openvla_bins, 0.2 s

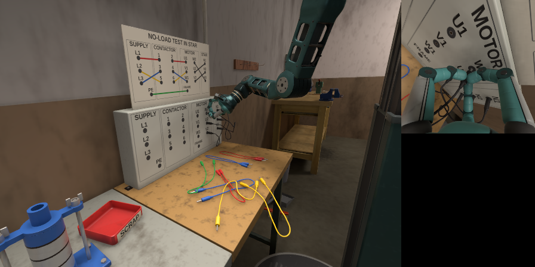R 47 -105 976, -72 35 60, 25 -68 69, 6, tips 0 -12 136, 6 3 130, -13 7 136. Base. Camera 381, -4 -96 -27

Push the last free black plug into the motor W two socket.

127 128 129 128 128 128 0 128 128 128 128 128 129 128 127 128 128 128 128
